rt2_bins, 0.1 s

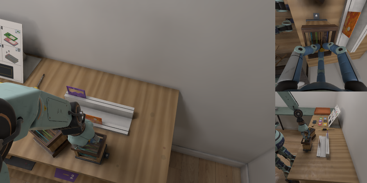R 378 3 936, 18 -9 -98, 87 -44 21, 9, tips 0 -11 145, 11 6 147, -11 6 146. Base. Camera 96 -197 1701, 59 9 -80, 28 -95 10

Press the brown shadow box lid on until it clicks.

0 127 128 128 128 128 128 218 128 128 128 128 128 128 128 128 128 128 128 128
